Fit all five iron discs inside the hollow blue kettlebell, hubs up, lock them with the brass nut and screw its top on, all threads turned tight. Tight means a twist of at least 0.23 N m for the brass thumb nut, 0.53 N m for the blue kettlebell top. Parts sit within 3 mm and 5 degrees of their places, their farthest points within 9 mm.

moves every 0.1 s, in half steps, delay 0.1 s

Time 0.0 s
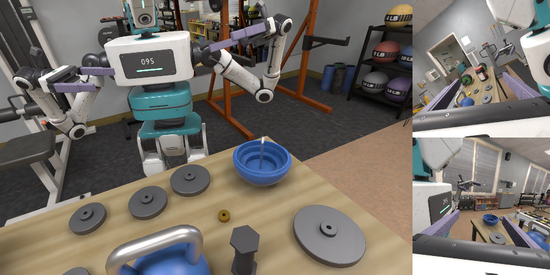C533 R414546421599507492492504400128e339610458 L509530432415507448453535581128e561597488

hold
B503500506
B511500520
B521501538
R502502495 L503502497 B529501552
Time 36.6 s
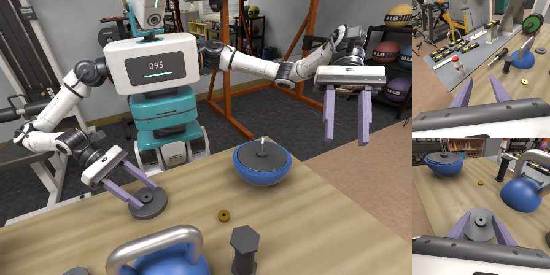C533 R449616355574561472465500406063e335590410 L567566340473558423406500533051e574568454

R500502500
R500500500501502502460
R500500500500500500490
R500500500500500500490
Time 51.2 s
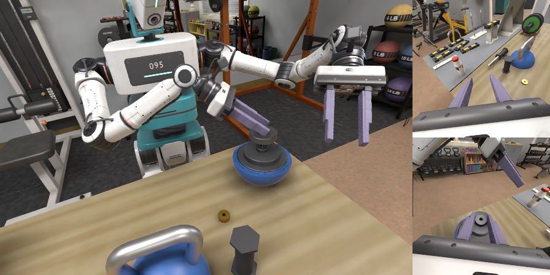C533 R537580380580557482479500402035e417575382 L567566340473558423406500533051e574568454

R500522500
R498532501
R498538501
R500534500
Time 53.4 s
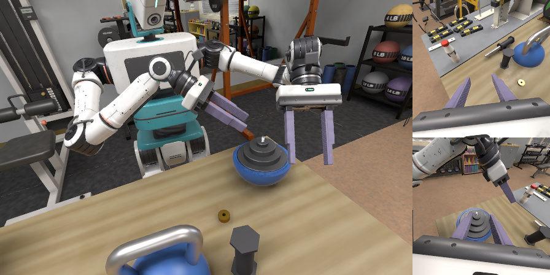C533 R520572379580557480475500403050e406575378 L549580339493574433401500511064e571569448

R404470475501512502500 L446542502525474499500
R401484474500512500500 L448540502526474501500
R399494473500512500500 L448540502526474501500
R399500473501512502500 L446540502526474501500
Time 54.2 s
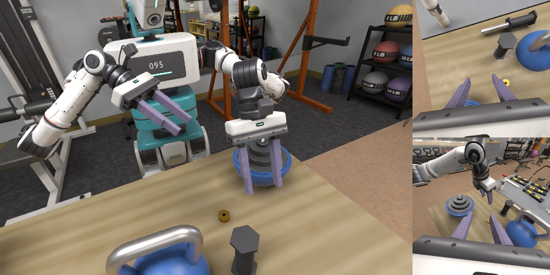C533 R479566368575557467460500408050e373575377 L525598340510594467404500471064e552567423

R479500495 L442544504524474508500e447490464
R493500498501502502500 L439548503522476509500e448490468
L439554503521476512500e448498472
L441556502519476512500e444504473
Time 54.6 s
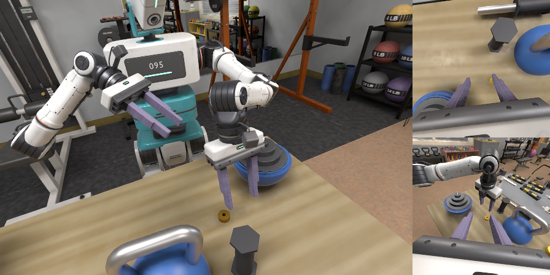C533 R474566367575557466459500409050e367575379 L514607340509598484411500455064e540565415

L450556503517478511500
L463552503513484508500
L481542500508490506500
L492530501504494505500
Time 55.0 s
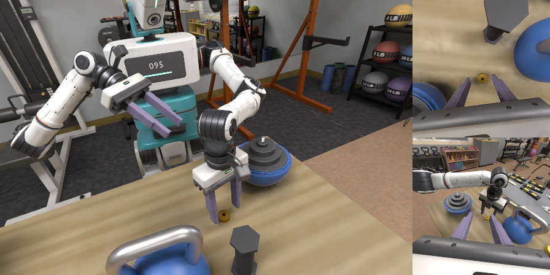C533 R475566367575558466459500409050e367575379 L503620341502600499419501441064e529566410

L498516501501496504500
hold
hold
hold
hold
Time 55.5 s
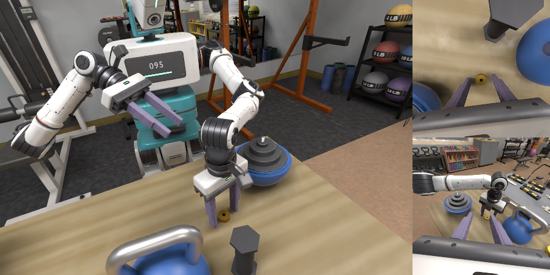C533 R475566367575557466459500409050e367575379 L502623341500600500421500439064e528568410

L500502500499500498460
L498506501499500498460
L498504501500500500460
L500502500500500500460
L500500500500500500468
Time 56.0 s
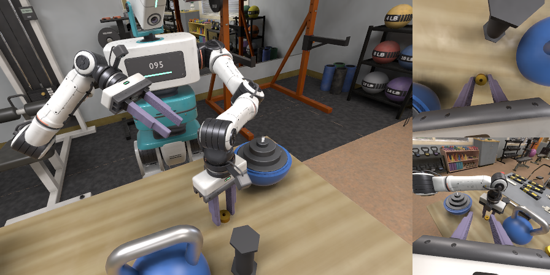C533 R475566367575558466459500409050e367575379 L502624341500600500421500439032e528568410

hold
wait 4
L504486505500496500500
L510468509500492500500
L514444516500484500500
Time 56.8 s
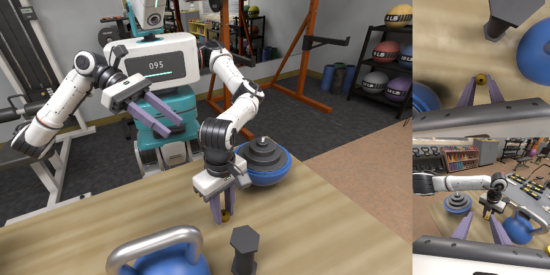C533 R475566367575558466459500409050e367575379 L502623341501600500422500438032e528568410

L518424521501476502500e533464503
L522414526501470502500e544444505
L523412530502466499500e546432511
L526418531502464499500e543430512
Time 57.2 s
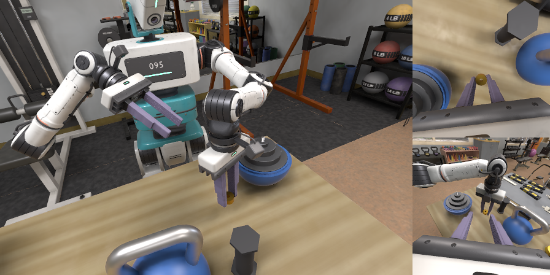C533 R475566367575557466459500409050e367575379 L506608345500600499433499426032e536561412

L529424532503464501500e545430518
L532430537503464501500e545434526
L536436542500464500500e548442532
L541448549500464500500e553448542
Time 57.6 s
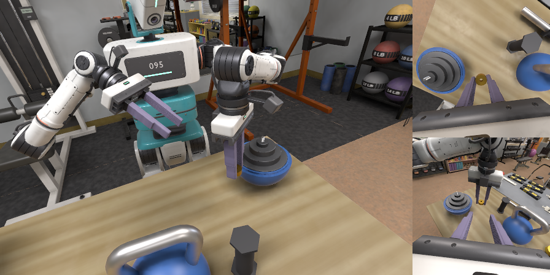C533 R475566367575558466459500409050e367575379 L512591353500600500456500410032e546546416

L548462557503464501500e555458548
L555478563503464501500e563462563
L559494570500466500500e564464571
L560504572502468499500e561482576
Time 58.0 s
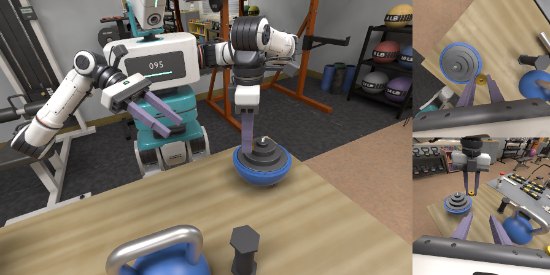C533 R475566367575557466459500409050e367575379 L522582365500600499482500402032e559536427

L556510567503472501500e552502568
L544512550503480501500
L529514532502488499500
R500502500 L512508517
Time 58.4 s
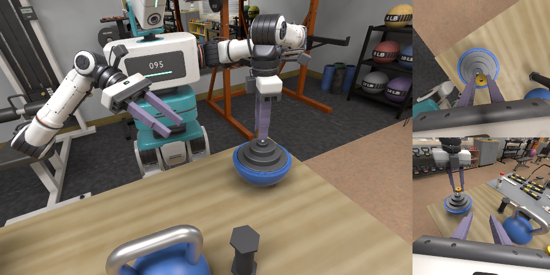C533 R475566367575557466459500409050e367575379 L534584379500600500503500400032e570535443

L504502505
hold
hold
hold
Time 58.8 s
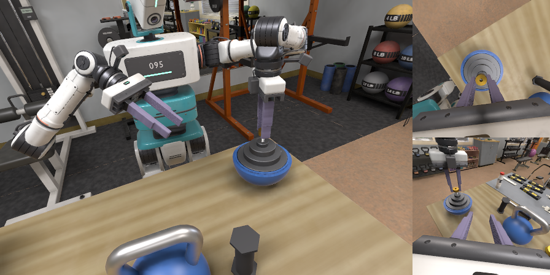C533 R475566367575558466459500409050e367575379 L535585381500600500505500400032e571536445

L499504498
L497508497
L497510499
L497508499
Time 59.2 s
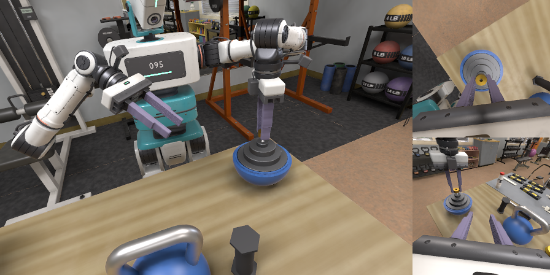C533 R475566367575558466459500409050e367575379 L535586381501600500505500400032e571536444

L500508500
L500510500
L500514500
L500516500
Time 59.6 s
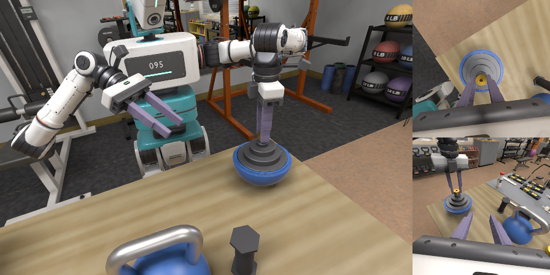C533 R475566367575558466459500409050e367575379 L535588381501600500505500400032e571537444

L500510500
hold
hold
L500504500500542500500
L500504500500586500500
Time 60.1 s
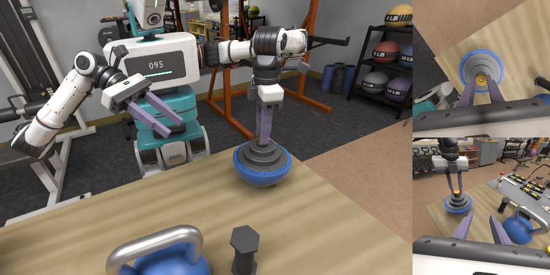C533 R475566367575557466459500409050e367575379 L535589381501600500505500400032e571537444

L500504500500602500500
L500504500501602502500
L500504500501602502500
L500504500500604500500e501500502
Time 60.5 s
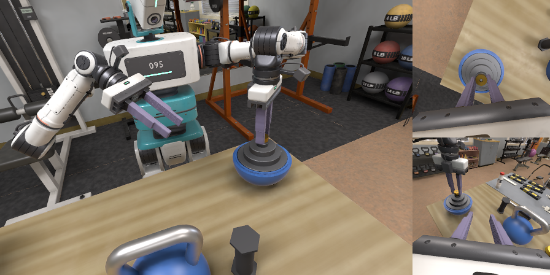C533 R475566367575557466459500409050e367575379 L535589381500600500440500420032e572539444

L500504500500604500500
L499504498500604500500
L499504498500604500500
L499502498500604500500
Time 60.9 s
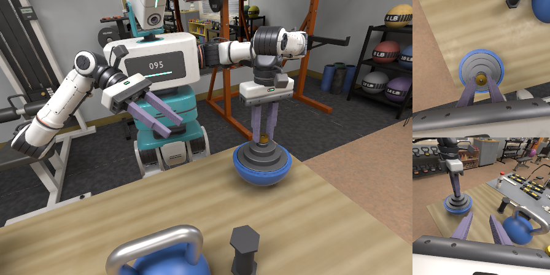C533 R475566367575558466459500409050e367575379 L535589381500600500403500475032e572539444

L499502498500604500500
L497502499500604500500
L497502499500604500500
L497502499500604500500e500498500
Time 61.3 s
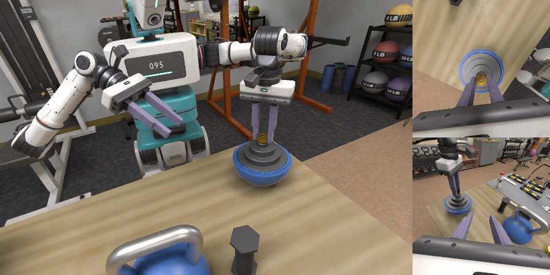C533 R475566367575558466459500409050e367575379 L535590381500600500418500558032e572541444

L497502499500604500500
L497502499500604500500
L497502499500604500500
L496502501500604500500
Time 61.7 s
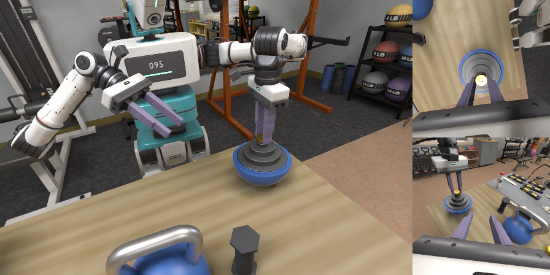C533 R475566367575557466459500409050e367575379 L535590381500600500482500598032e572541444

L496502501500604500500
L496502501502604499500
L496502501502604499500
L496502501503604501500e501498502
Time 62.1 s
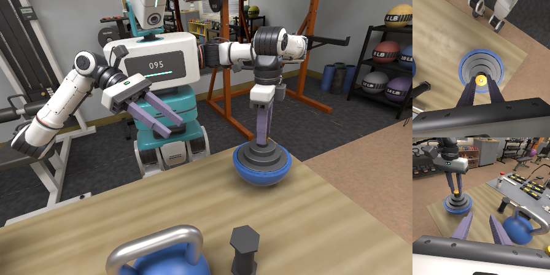C533 R475566367575558466459500409050e367575379 L535590381501600500555500583032e572542443

L497502503503604501500
L497502503502604499500
L499502503500604500500
L499502503502596499511
